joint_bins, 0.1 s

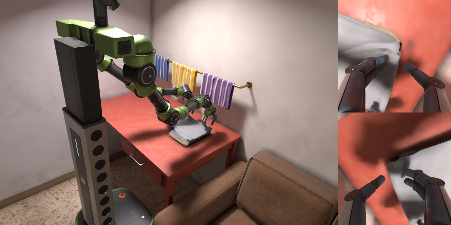R joints -4 29 67 -16 -55 -155, 721 -209 864, 5 0 -100, -96 29 -5, 40, tips 0 -29 145, 12 28 146, -12 28 146. L joints -22 42 45 -23 -49 -144, 736 -11 866, 5 0 -100, 100 7 5, 41, tips 0 29 145, 12 -28 147, -12 -29 147. Torso joints 657. Base. Camera -538 -1050 1747, 62 62 -47, 72 -69 4

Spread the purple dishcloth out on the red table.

128 128 133 129 123 126 82 128 128 128 128 128 128 128 128 128 128 127 136 130 122 125 83 128 128 128 128 128 128 128 128 128 128 128 128 128
